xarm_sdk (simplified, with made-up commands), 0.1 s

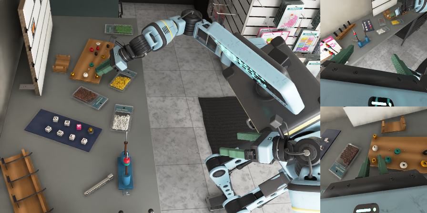R 656 -435 849, 79 -8 -61, -10 -99 0, 23. L 378 191 1072, 60 -62 -50, -79 -53 -30, 110. Base. Camera 830 684 1832, -27 -64 -72, -95 28 11
right.set_servo_cartesian([655.8, -434.9, 849.1, -179.6, -52.6, -6.3])
right.set_gripper_position(178)
left.set_servo_cartesian([378.2, 190.8, 1071.8, -149.3, -54.7, -82.0])
left.set_gripper_position(850)
base.move(0.0, 0.0, 0.0)

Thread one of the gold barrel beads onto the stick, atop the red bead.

right.set_servo_cartesian([662.4, -434.8, 834.1, -178.8, -52.8, -6.9])
left.set_servo_cartesian([378.3, 190.8, 1071.8, -149.3, -54.7, -82.0])
base.move(0.2, -0.1, 0.0)
